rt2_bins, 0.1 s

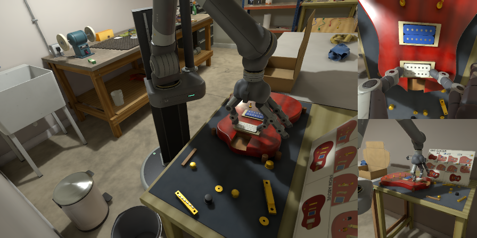R 486 212 935, 0 0 -100, 74 67 0, 66, tips 0 -48 176, 30 124 157, 0 41 178, -30 125 157. Base. Camera 995 -121 1386, -81 13 -58, 24 96 -11

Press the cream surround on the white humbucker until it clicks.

0 128 128 126 128 128 128 138 128 128 128 128 128 128 128 129 128 128 128 128 128 128 128
